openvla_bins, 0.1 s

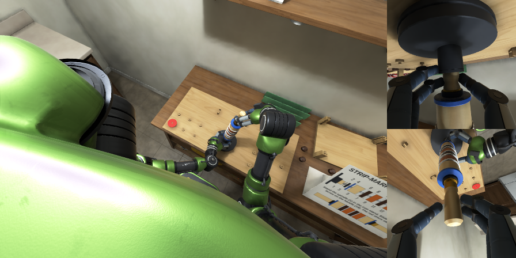R 219 -57 643, -34 -2 94, -78 57 -27, 31, tips 0 -24 145, 12 24 146, -12 23 146. L 211 55 904, 72 -28 63, -49 -85 19, 25, tips 0 19 145, 12 -28 146, -12 -17 145. Base. Camera 931, 0 -40 -91

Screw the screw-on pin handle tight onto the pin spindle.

128 127 128 128 110 89 43 128 130 128 128 124 128 128 125 128 128 128 128 128 128 128 20 128 128 128 128 128 128 128 128 128 128 128 128
